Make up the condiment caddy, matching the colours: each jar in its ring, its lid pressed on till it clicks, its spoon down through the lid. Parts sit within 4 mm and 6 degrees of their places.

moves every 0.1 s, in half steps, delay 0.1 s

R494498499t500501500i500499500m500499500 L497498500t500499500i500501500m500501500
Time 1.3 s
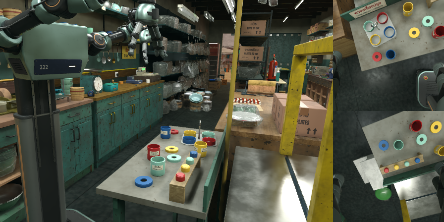C514 R483500457500600500557500582126t500425646i512574647m488574647e406459472 L486506566543590492441522423126t500575645i512426647m488426647e442468647

R495504497504504499500t500509500i500491500m500491500 L501504494493494508500t500491500i500509500m500509500
R498514494513512497500t500512500i500488500m500488500 L507516487484482518500t500488500i500512500m500512500
R501524489523520497500t500511500i500489500m500489500 L514528473473470530500t500489500i500511500m500511500
R505532483532528498500t500508499i500491499m500491499e512570454 L520538464465460539500t500492500i500509500m500509500
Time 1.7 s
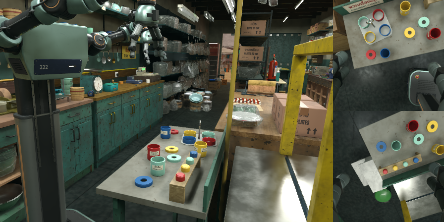C514 R483501457501600506562494578111t500435646i512563647m488563647e406460470 L487509565535593489446510417112t500565646i512436647m488436647e443468646

R504538476534532498500t500506500i500496500m500496500e511576450 L521542460461456544500t500494500i500504500m500504500e527518489
R503540472534534498500t500501500i500501500m500501500e502560455 L519546456461454547500t500499500i500499500m500499500e525528490
R500538474532534498500t500504502i500493501m500493501 L516546459461454547500t500497502i500507501m500507501
R496538473530536499500t500499500i500498500m500498500 L511544460462454549500t500501500i500502500m500502500
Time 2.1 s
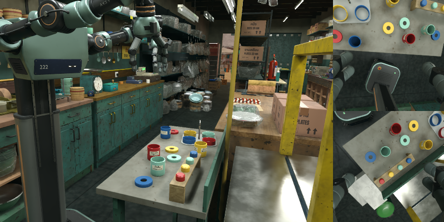C514 R485509452507595529578476558101t500441646i512559647m488559647e408473460 L491518555510595470479473406102t500559646i512441647m488441647e447469644

R490542469531538500500t500505500i500495500m500495500 L510546458463454550500t500495500i500504500m500504500
R488542463531538500500t500517499i500489500m500489500 L509546457465452549500t500483500i500512501m500512501
R486546460528538500500t500503500i500498500m500498500 L506546457465452549500t500497500i500502500m500502500
R486546460527540501500t500495499i500505499m500505499 L504544458466454550500t500505499i500496499m500496499e513532497
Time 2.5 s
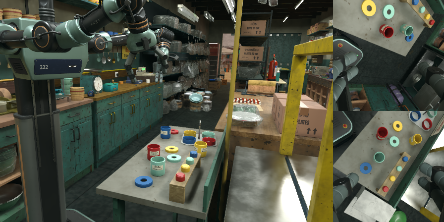C514 R485518446518587546590467528081t500451646i512550647m488550647e406490452 L493528545491584446525449418083t500550647i512450648m488450648e452476642

R481548461525542503500 L504542461466456550500e509520498
R476548460523540502500 L501536463465456549500t500505499i500495499m500495499e506536498
R470552460523542502500i500502500m500502500 L498536463463454550500e499558506
R470548463521544504500 L498532466465452549500
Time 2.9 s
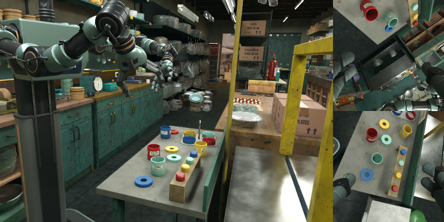C514 R482529437531579553594466494096t500443646i512556646m488556646e401509445 L495537536485562423568450447097t500558646i512444647m488444647e454485642

R465552466521544506500 L496530470465454549500e491556508
R465546469519542505500 L496524475466456548500e488542507
R462548472517542505500 L496522480468454546500e483546508
R459548471517544505500 L498520481468452549500e473560511
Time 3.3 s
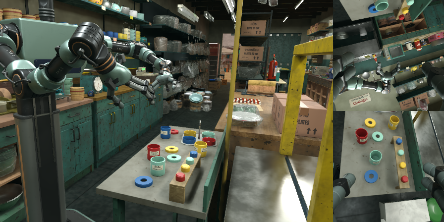C514 R476539430546572552588473460097t500442645i512557647m488557647e391527442 L496543529496537407595472485097t500558646i512443647m488443647e452496643

R457546476517544505500 L497518487469452551500e468566511
R454548478515544506500 L497518490469450551500
R452546482514546504500 L495516494472450551500
R452542485514546504500 L493514495473452553500
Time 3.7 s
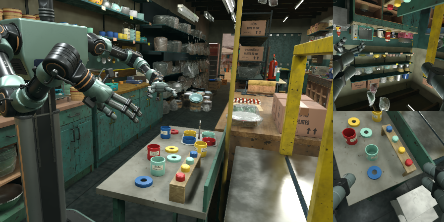C514 R467550425559569542571482432097t500442645i512557647m488557647e377543443 L497547526521518404597509523097t500558646i512443647m488443647e445510646

R457534488511540504500 L495512497479460548500
R471522493507526502500 L493506498485474533500
R482514497506516501500 L494504499490484523500
R486512496504514502500 L494504499492488519500
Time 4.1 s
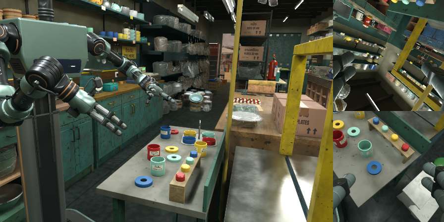C514 R460556423566568532553488416097t500442645i512557647m488557647e364553445 L497550525539515409582539542097t500558646i512443647m488443647e436524646

R483510495503514500500 L497502500494488518500
R482510497503514500500 L496500501494488518500
R479512496504516499500 L494500499491486520500e485524494
R469518494506526501500 L492504496486480534500
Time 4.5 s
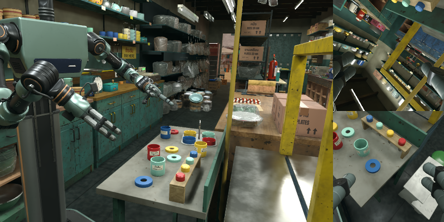C514 R457559422569567526542491410097t500442645i512557647m488557647e359556447 L496551524546516413570554547097t500558646i512443647m488443647e432529645

R461526493508534501500 L492508491482476545500
R454528491509540498500 L493510485478476556500
R446532490507544497500 L492514478475476561500
R439532488507546497500 L496516473473476565500
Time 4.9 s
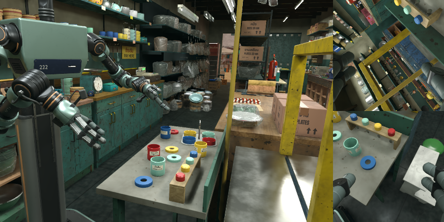C514 R449564420574566511518496402097t500442645i512557647m488557647e348562450 L496554522554522419538580547097t500558646i512443647m488443647e425540640

R436530488506548495500 L499518467473478568500
R432528486503548495500 L504520461474482570500
R429528485502546493500 L508524455473484571500
R430524487501542492500 L509526451474484570500
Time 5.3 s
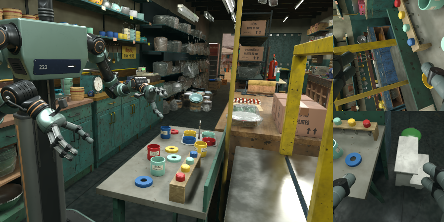C514 R435571417576563487483500401097t500442645i512557647m488557647e328566456 L496559514552534421486594531097t500558646i512443647m488443647e419556624

R429522488498538491500 L510530446475486571500
R438516491497532493500 L508530442477486570500
R452512495495522494500 L505532439478486572500
R470506498497514497500 L502532436482488573500
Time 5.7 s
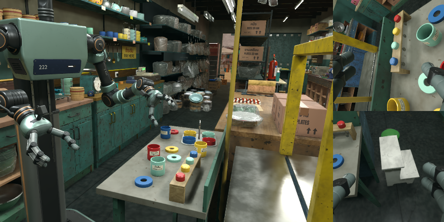C514 R422575414574558467458501409097t500442645i512557647m488557647e310564462 L498565502540544419438577511097t500558646i512443647m488443647e420565603

R486502499499506498500 L500534430485488577500
L495532430488490574500
R498500501 L487532426491490574500
L483524437495492563500
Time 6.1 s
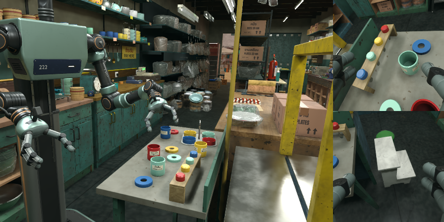C514 R419576413573557463455500411097t500442645i512557647m488557647e305563464 L497573487519552417406533499097t500558646i512443647m488443647e424567583

L481518451499494552500
L486510470501496533500
L493502488501498514500
hold
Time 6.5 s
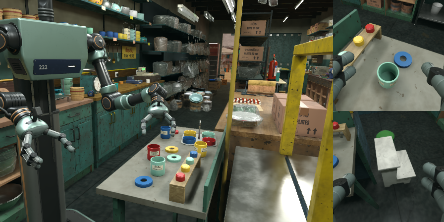C514 R419576413573557463455500411097t500442645i512557647m488557647e305563464 L493577477505555417400500494097t500558646i512443647m488443647e428565571

hold
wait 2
L500498503
L499498506
hold
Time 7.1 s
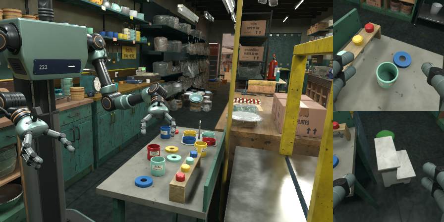C514 R419576413573557463455500411097t500442645i512557647m488557647e305563464 L493577478505556417400500494097t500558646i512443647m488443647e428565570

hold
hold
L498516501
L498538501
L498556501498500501500
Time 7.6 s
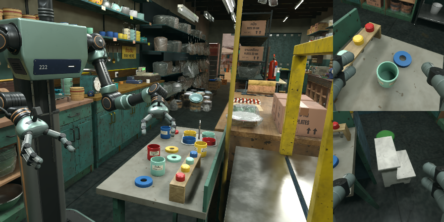C514 R419576413573557463455500411097t500442645i512557647m488557647e305563464 L494578478505556417400500494097t500558646i512443647m488443647e428565571

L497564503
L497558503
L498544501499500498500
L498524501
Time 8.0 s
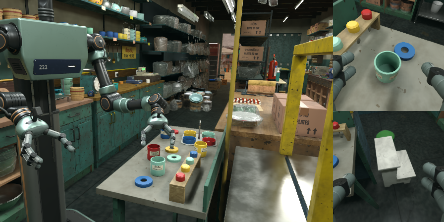C514 R419576413573557463455500411097t500442645i512557647m488557647e305563464 L493591478504555417400499494097t500558646i512443647m488443647e425566572

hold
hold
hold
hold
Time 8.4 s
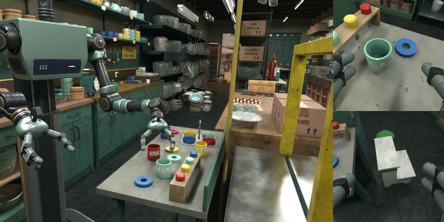C514 R419576413573557463455500411097t500442645i512557647m488557647e305563464 L493594478505555416400500494097t500558646i512443647m488443647e425567572

hold
L499490518500492500500
L500484538500482500500
R497496503 L501476558500474500500
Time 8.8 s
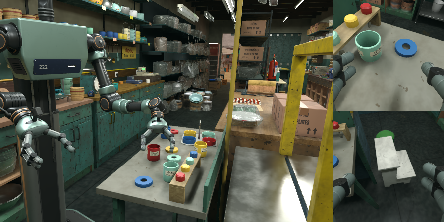C514 R419576413573557463455500411097t500442645i512557647m488557647e305563464 L493593479506555417400500492097t500558646i512443647m488443647e424567573

L500472567501470502500
L501470571501466502500
L503472570500466500500
L503472570502466499500
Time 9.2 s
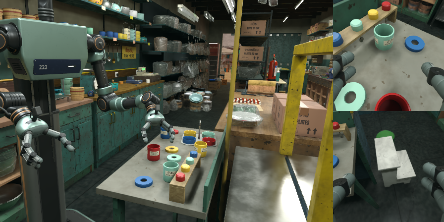C514 R419576413573557463455500411097t500442645i512557647m488557647e305563464 L494588492523556420404499471097t500558646i512443647m488443647e417569585

L501470571503466500500
L501470571501466502500
L501470568500466500500
L503470567500466500500
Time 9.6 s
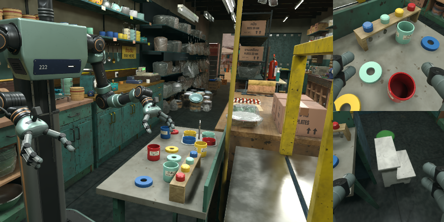C514 R419576413573557463455500411097t500442645i512557647m488557647e305563464 L495582508542557429414500448097t500558646i512443647m488443647e412568599

L502472566500468500500
L501478556501474502500
L500482541501480502500
L500490523500488500500
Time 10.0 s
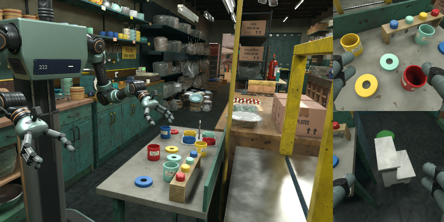C514 R419576413573557463455500411097t500442645i512557647m488557647e305563464 L496577520556557440427500432097t500558646i512443647m488443647e410564611

hold
hold
hold
hold
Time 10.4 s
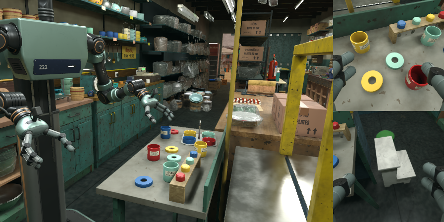C514 R419576413573557463455500411097t500442645i512557647m488557647e305563464 L497576524560557444432500427097t500558646i512443647m488443647e410564613

B500500499
B498503491
B494509475
B491516457
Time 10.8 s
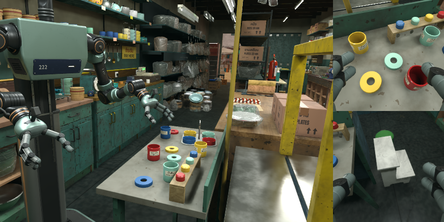C514 R417576413573557462453500412097t500442645i512557647m488557647e304563465 L496576522559557443431500428097t500558646i512443647m488443647e411564613

B488521443
B487524435
B486525433
B487523436
